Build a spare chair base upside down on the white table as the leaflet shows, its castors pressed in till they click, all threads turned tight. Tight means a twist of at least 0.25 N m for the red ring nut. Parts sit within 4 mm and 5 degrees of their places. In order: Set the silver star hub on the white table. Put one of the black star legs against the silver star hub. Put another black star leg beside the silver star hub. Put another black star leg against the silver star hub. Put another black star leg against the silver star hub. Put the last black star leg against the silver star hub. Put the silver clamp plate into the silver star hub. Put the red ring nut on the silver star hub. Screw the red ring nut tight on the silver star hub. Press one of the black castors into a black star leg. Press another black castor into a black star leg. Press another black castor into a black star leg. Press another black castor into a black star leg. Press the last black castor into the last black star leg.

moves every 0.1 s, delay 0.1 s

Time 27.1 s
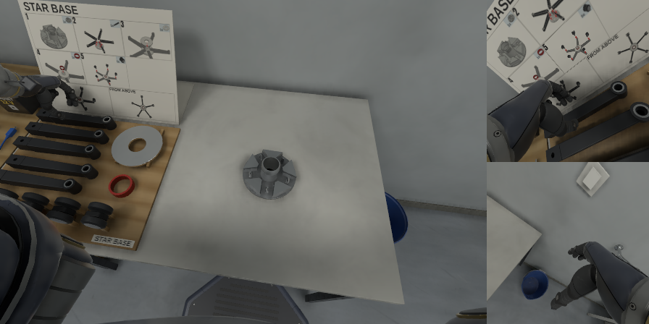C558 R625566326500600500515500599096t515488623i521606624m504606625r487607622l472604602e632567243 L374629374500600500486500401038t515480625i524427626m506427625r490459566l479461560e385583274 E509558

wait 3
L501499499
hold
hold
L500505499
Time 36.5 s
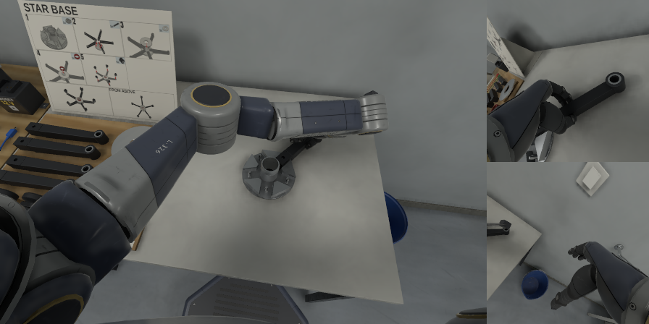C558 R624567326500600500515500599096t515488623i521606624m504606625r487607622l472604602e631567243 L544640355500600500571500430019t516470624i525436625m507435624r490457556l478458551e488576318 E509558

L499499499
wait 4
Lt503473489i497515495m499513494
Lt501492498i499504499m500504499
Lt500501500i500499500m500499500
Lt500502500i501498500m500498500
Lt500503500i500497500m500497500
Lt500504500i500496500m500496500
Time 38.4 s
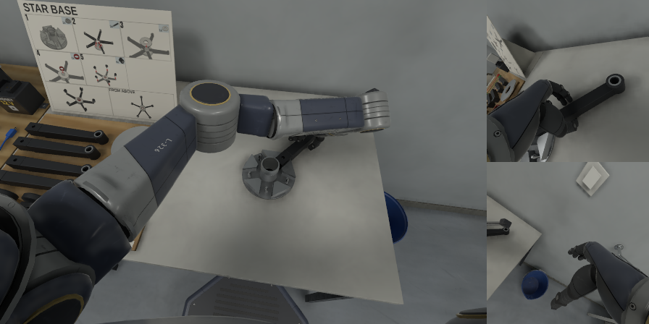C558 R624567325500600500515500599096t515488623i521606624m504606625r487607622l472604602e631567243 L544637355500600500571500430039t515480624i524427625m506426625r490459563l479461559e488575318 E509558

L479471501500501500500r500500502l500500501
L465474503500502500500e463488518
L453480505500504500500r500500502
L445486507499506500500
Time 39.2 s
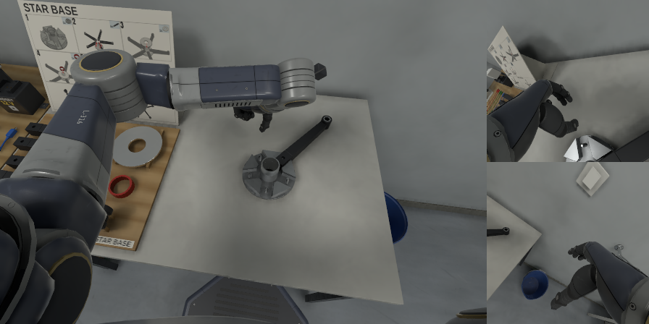C558 R624567325500600500515500599096t515488623i521606624m504606625r487607622l472604602e631567243 L506623359500600500559500419039t515480624i524427625m506426625r490459566l478461560e449568328 E509558

L439499508500511500500e434495483
L438500507500511500500e433495475
L437500506500511500500e437494468
L438499505500511500500e439492461
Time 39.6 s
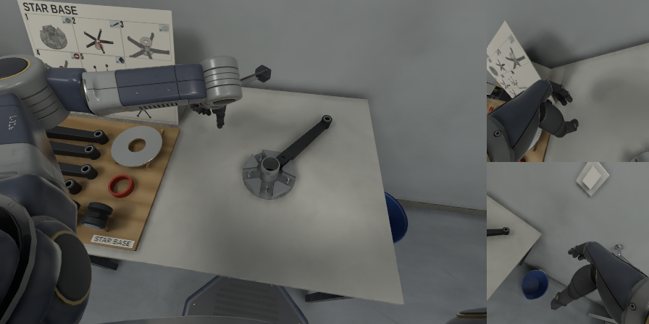C558 R624567325500600500515500599096t515488623i521606624m504606625r487607622l472604602e631567243 L479622362500600500544500410039t515480624i524427625m506426625r490459566l478461560e419566321 E509558

L438499504500511500500e445495455
L438499503500511500500e452495451
L438500501500512500500e458495447
L438500500500512500500e464494445
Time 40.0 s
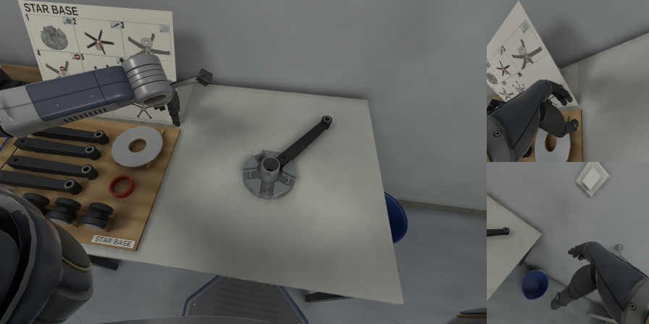C558 R625567325500600500515500599096t515488623i521606624m504606625r487607622l472604602e631568243 L452623364500600500527500404039t515480624i524427625m506426625r490459566l478461560e394563301 E509558

L438499499500511500500e473494448
L438499498500511500500e479494450
L438499497500511500500e484494453
L438500497500511500500e489497459
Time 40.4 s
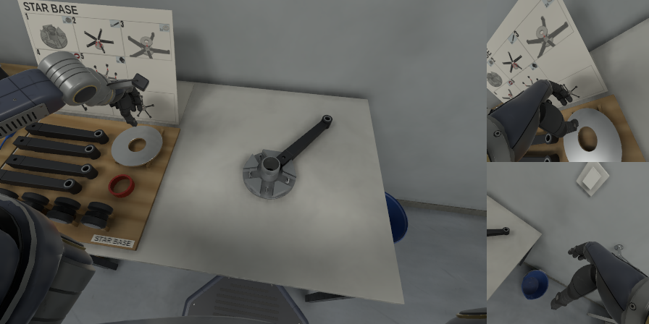C558 R625566326500600500515500599096t515488623i521606624m504606625r487607622l472604602e632567243 L422622363500600499508499400039t515480624i524427625m506426625r490459566l478461560e380559272 E509558

L438500497500512500500e493502465
L438500496500511500500e496508472
L441501496501509500500e498512480
L446503496501507501500e500516490
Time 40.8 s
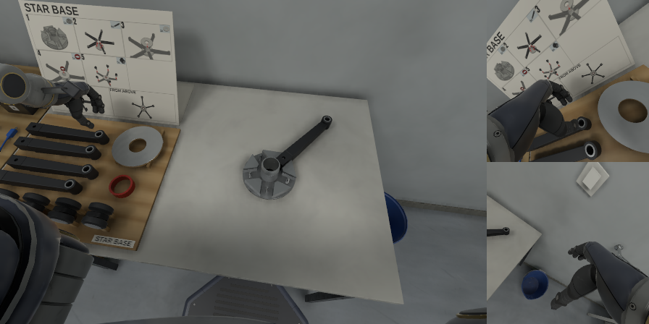C558 R625567326500600500515500599096t515488623i521606624m504606625r487607622l472604602e632567243 L398623362500600500494500400039t515480624i524427625m506426625r490459566l478461560e378561261 E509558

L452504497500505501500e501515496
L460506498500504500500e501511501
L468508499
L477510499500501501500
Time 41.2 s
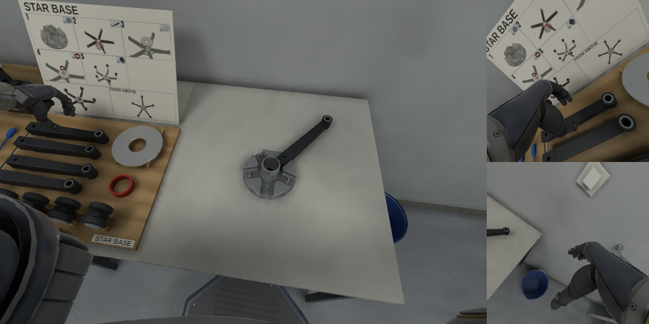C558 R625566326500600500515500599096t515488623i521606624m504606625r487607622l472604602e632567243 L378625361501600500487500401039t515480624i524427625m506426625r490459566l478461560e379567258 E509558

L485511499
L493506499
hold
hold
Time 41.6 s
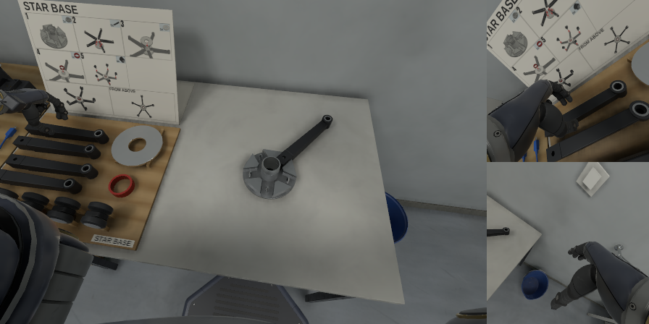C558 R625566326500600500515500599096t515488623i521606624m504606625r487607622l472604602e632567243 L372628361500600500486500401039t515480624i524427625m506426625r490459566l478461560e379571259 E509558

hold
hold
L501500499
L502500499
hold
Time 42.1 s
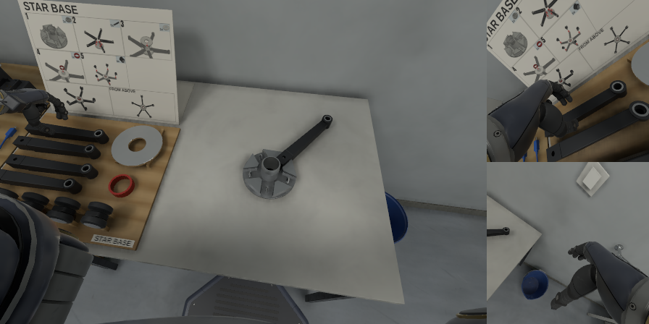C558 R625566326500600500515500599096t515488623i521606624m504606625r487607622l472604602e632567244 L372628361500600500487500401039t515480624i524427625m506426625r490459566l478461560e379571259 E509558

hold
L500500499
L500505499
L500510499
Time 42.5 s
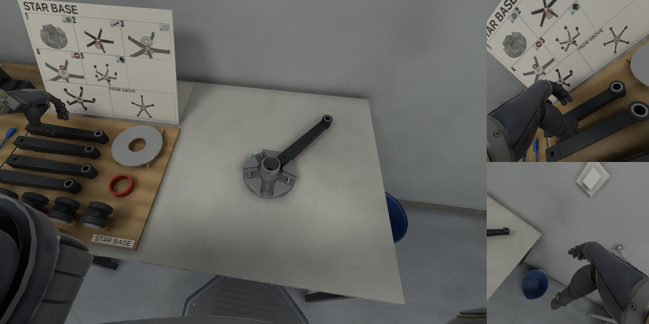C558 R625566326500600500515500599096t515488623i521606624m504606625r487607622l472604602e632567244 L372629361500600500487500401039t515480624i524427625m506426625r490459566l478461560e379571259 E509558

L500513500
L500513500
L500511499
L500508499
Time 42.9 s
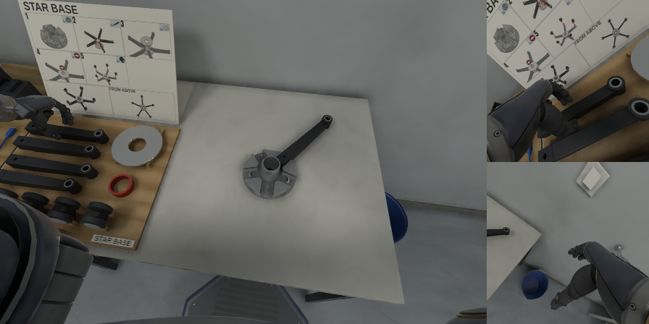C558 R625566326500600500515500599096t515488623i521606624m504606625r487607622l472604602e632567243 L372634361500600500487500401039t515480624i524427625m506426625r490459566l478461560e380574260 E509558

hold
L501501499
hold
L500499499
hold
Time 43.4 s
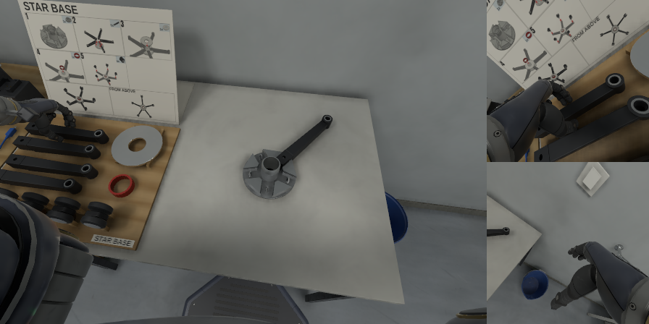C558 R625566326500600500515500599096t515488623i521606624m504606625r487607622l472604602e632567243 L373636361500600500487500401039t515480624i524427625m506426625r490459566l478461560e380576260 E509558

hold
Lt500492500i500508500m500507500
Lt500489500i500511500m500511500
Lt499489500i500511500m500511500
Lt499497500i500505500
Lt500495498i499503499m500502499r500500499
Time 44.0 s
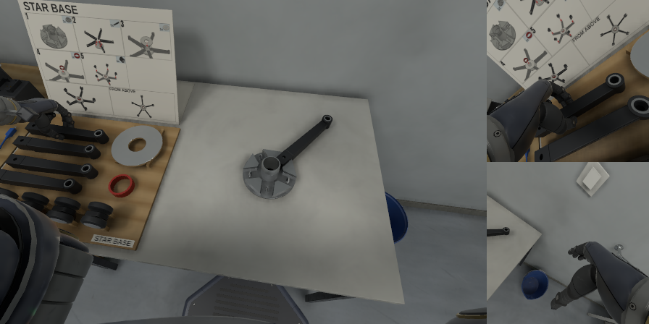C558 R625566326500600500515500599096t515488623i521606624m504606625r487607622l472604602e632567244 L372636361500600500487500401023t515473625i524435626m506435625r490459566l478461560e380575260 E509558

Lt502478493i498510497m500509496r500500497l501500498
Lt504464484i497517493m499515492l501500497
Lt505460481i497520492m499518491r500500497
Li497521491m499519491r500500497l501500497
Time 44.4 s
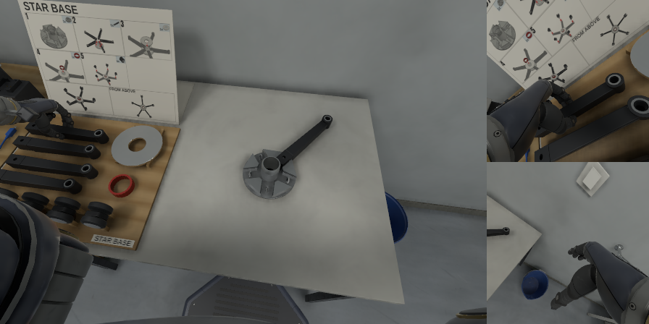C558 R625566326500600500515500599096t515488623i521606624m504606625r487607622l472604602e632567244 L372636361500600500487500401020t515471624i523436625m506436625r490459564l479461558e380575260 E509558

Li498521492r500500497
Lt505462482r500500497l501500498
Lr500500497l500500498
hold
L500495499r500499497l500500498
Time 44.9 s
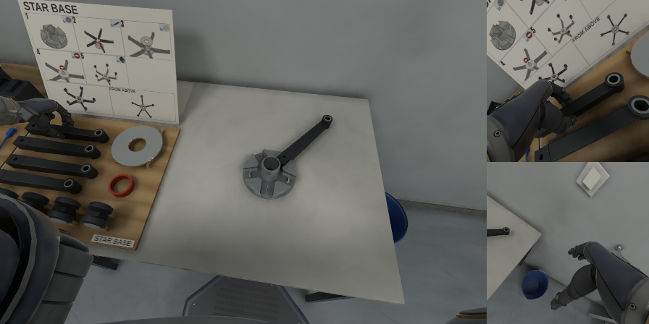C558 R625566326500600500515500599096t515488623i521606624m504606625r487607622l472604602e632567243 L372636361500600500487500401019t515471624i523437625m506436625r490460560l479461555e380576260 E509558

L501488499e498489501
L505481499e498487498
L513479499r499499498l500499499e498488497
L524481499e497486499
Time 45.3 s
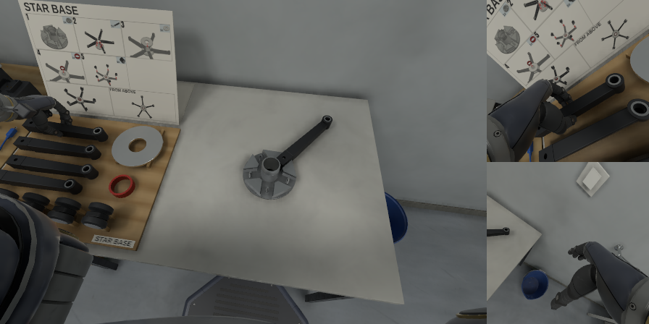C558 R625567326500600500515500599096t515488623i521606624m504606625r487607622l472604602e632568243 L373633361500600500487500401019t515471624i524437625m506436625r490459557l479461553e380573259 E509558

L535485499e498487498
L543489499r500498499l500499499e499488501
L549492499e499487505
L555495499e499484509
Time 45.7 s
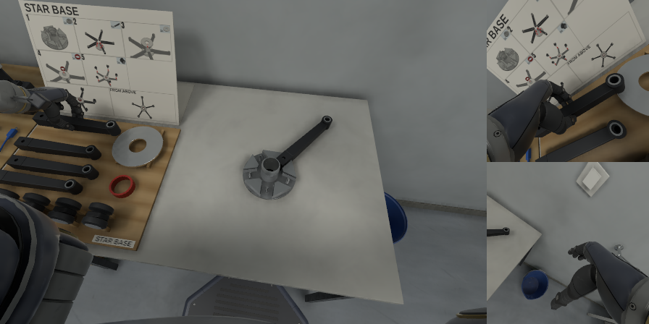C558 R625567326500600500515500599096t515488623i521606624m504606625r487607622l472604602e632568243 L388627361499600500487500401019t515470624i524437625m506436625r490458556l478460552e379568258 E509558

L558497499500498500500
L557498499499492499500e502498519
L552499499499483499500e504510524
L545499499500477500500e507511531
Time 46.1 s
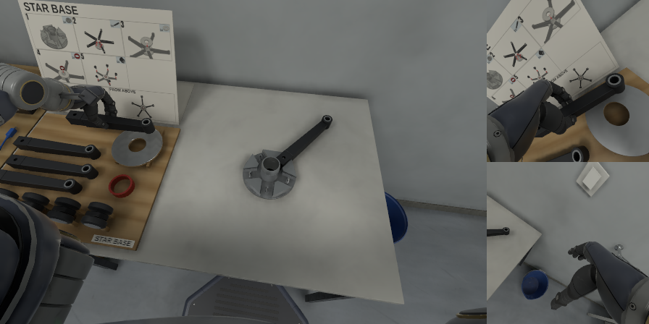C558 R625567326500600500515500599096t515488623i521606624m504606625r487607622l472604602e631567243 L412625361499600499492499400019t515471624i524437625m506436625r490457556l478459551e379562264 E509558

L537498500501475500500e509509534
L532498500501474499500e514507540
L531499500500473500500
L531499499500473500500
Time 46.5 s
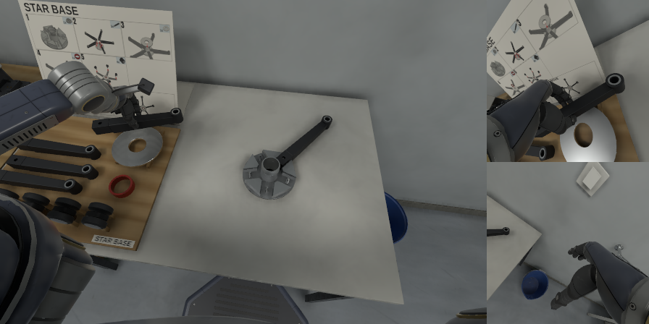C558 R625567326500600500515500599096t515488623i521606624m504606625r487607622l472604602e631567243 L430625361500600500528500404019t515471624i524437625m506436625r490457556l478459551e382567279 E509558

L531499499500473500500
L531499499500474500500e532503547
L531499500500474500500e537499546
L531499500499473500500e542503543
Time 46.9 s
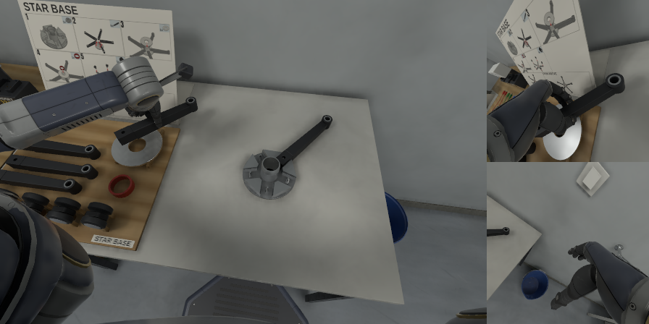C558 R624567325500600500515500599096t515488623i521606624m504606625r487607622l472604602e631567243 L444625361500600500564500423019t515471624i524437625m506436625r490457556l478459551e394570299 E509558

L531500499499474500500e543501538
L531500498500474500500e544493534
L531499499500474500500e544486530
L530499499500474500500e546485526
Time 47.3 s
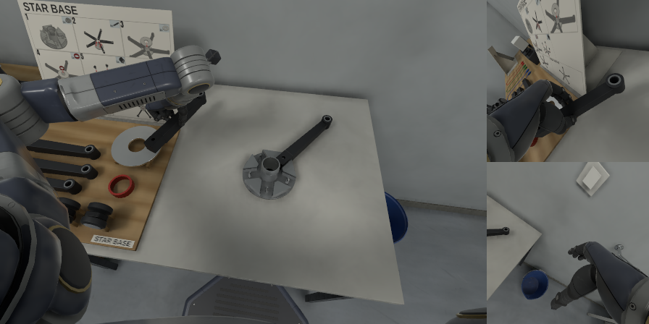C558 R624567325500600500515500599096t515488623i521606624m504606625r487607622l472604602e631567243 L458625362500600500589500455019t515470624i524437625m506436625r490457556l478459551e412569316 E509558

L530499499500474500500e545486521
L530499500500474499500e545489517
L530499500500474499500e544492513
L531499499500474500500e545492510
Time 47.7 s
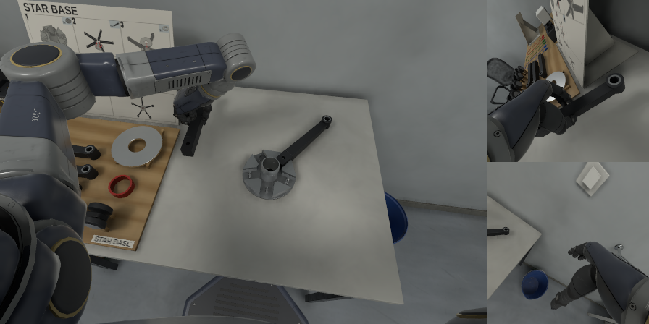C558 R624567325500600500515500599096t515488623i521606624m504606625r487607622l472604602e631568243 L472625362500600499600500493019t515471624i524437625m506436625r490457556l478459551e431563326 E509558

L533500498500474500500e546492507
L536501499501477500500e548492504
L538502500501481500500e549497500
L537504499500487499500e546499497
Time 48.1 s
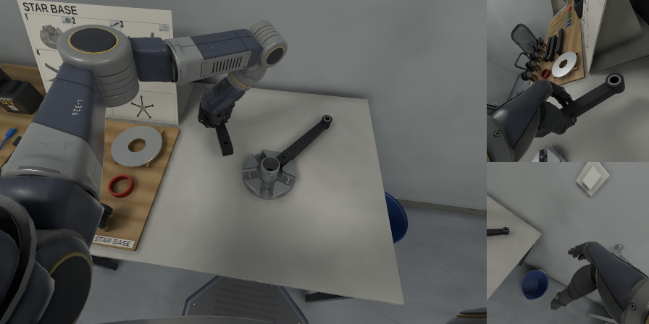C558 R624566325500600500515500599096t515488623i521606624m504606625r487607622l472604602e631567243 L487625362499600499595501532019t515471624i524437625m506436625r490457556l478459551e451559329 E509558

L532506499500494499500e540501494
L525507500
L516510499
L508509499
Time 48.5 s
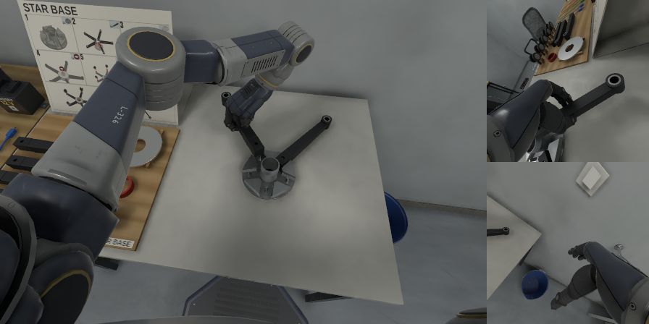C558 R624567325500600500515500599096t515488623i521606624m504606625r487607622l472604602e631567243 L502629362500600499590500543019t515471624i524437625m506436625r490457556l478459551e469561327 E509558

L502504499
hold
hold
hold
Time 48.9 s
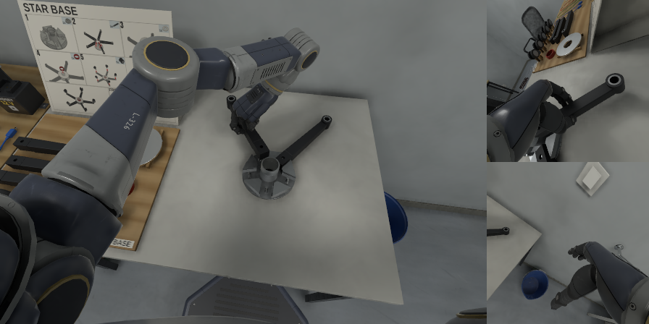C558 R624567325500600500515500599096t515488623i521606624m504606625r487607622l472604602e631567243 L504631362500600499590500543019t515471624i524437625m506436625r490457556l478459551e472563326 E509558

hold
hold
L498499499
hold
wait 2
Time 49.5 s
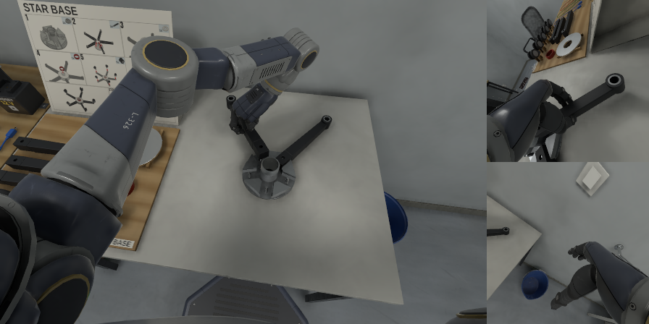C558 R624567325500600500515500599096t515488623i521606624m504606625r487607622l472604602e631567243 L504631362500600500590500543019t515471624i524437625m506436625r490457556l478459551e472563326 E509558

L499499497500499500500
L498500497
L498501498
L499502498
L499504498
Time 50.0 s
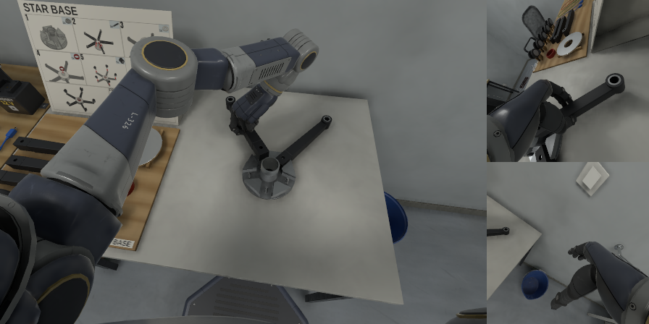C558 R624567325500600500515500599096t515488623i521606624m504606625r487607622l472604602e631567243 L504632362500600500590500544019t515471624i524437625m506436625r490457556l478459551e472563326 E509558

L499506499
L499508499
L499509499
L498508499
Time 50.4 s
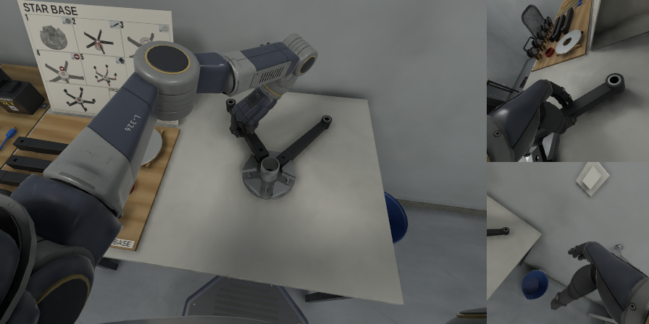C558 R624567325500600500515500599096t515488623i521606624m504606625r487607622l472604602e631567243 L504635362500600499590500544019t515471624i524437625m506436625r490457556l478459551e472565326 E509558

L498507499
L499506499
L499505499
hold
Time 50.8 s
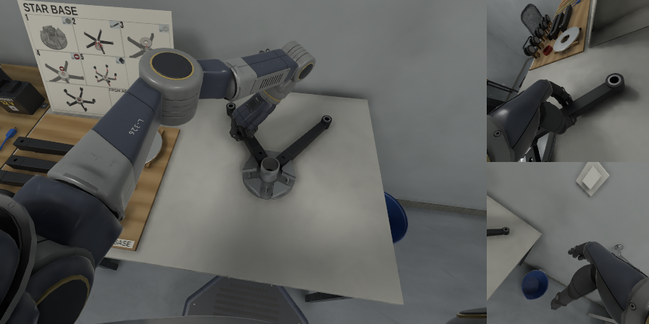C558 R624567325500600500515500599096t515488623i521606624m504606625r487607622l472604602e631567243 L504639362500600499590500544019t515471624i524437625m506436625r490457556l478459551e473568326 E509558

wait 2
L499501499t503470488i498517494m499514494l500499500
Lt501489497i499506498m500505498
Lt500501500i500499500m500499500l500501500
Lt500502500i500498500m500498500l500501500
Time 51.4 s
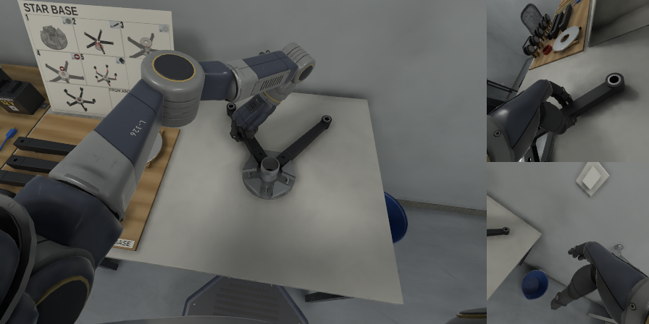C558 R624567325500600500515500599096t515488623i521606624m504606625r487607622l472604602e631568243 L504639362500600500590500544021t515472624i524436625m506436625r490457556l478458551e473568326 E509558

Lt500503500i500497500m500497500
Lt500503500i500496500m500496500
Lt500508500i500492500m500491500r500502504l501500501
Lt500506500i500494500m500494500r500501504l501501505
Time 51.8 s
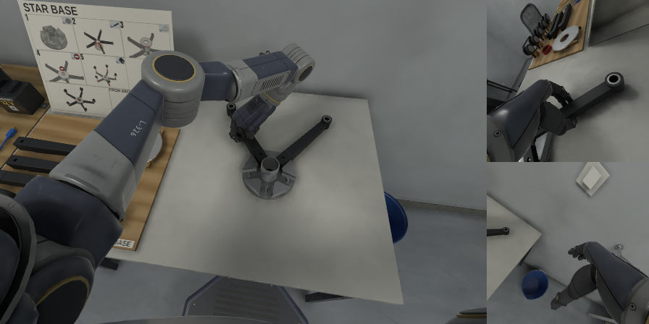C558 R624567325500600500515500599096t515488623i521606624m504606625r487607622l472604602e631568243 L504640362500600500590500544028t515475624i524432625m506432625r490457556l477459551e473568326 E509558

Lr500502507
Lt500501500r500501503
L498498499r500500502l501501503
L498490499r500500502l501501503
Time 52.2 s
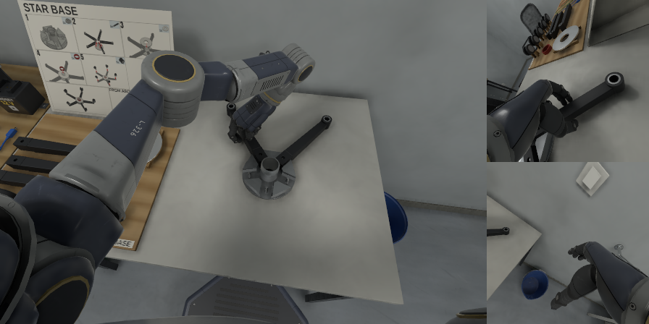C558 R624567325500600500515500599096t515488623i521606624m504606625r487607622l472604602e631567243 L504640362500600500590500544039t515480624i524427625m506426625r490459562l478460556e473568326 E509558

L498480499
L495472499500502500500r500500502e491482503
L489468500500506500500r500500502l500500501e485477505
L478467504500513500500e474471505
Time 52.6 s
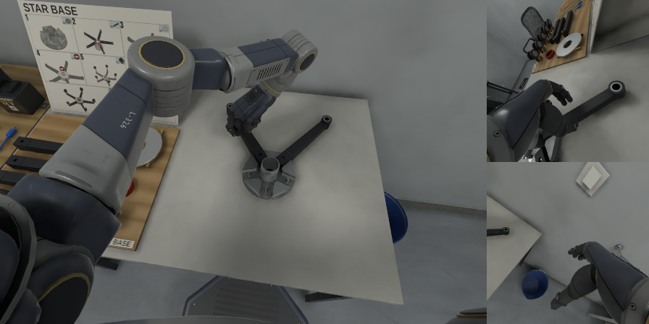C558 R624567325500600500515500599096t515488623i521606624m504606625r487607622l472604602e631567243 L502630362500600500591500541039t515480624i524427625m506426625r490459564l479462558e470563327 E509558

L468469505500521500500r500501501e465468505
L464477506500526500500r500501501e460472502
L464485506500529500500e459478499
L464489506500530500500e459479496
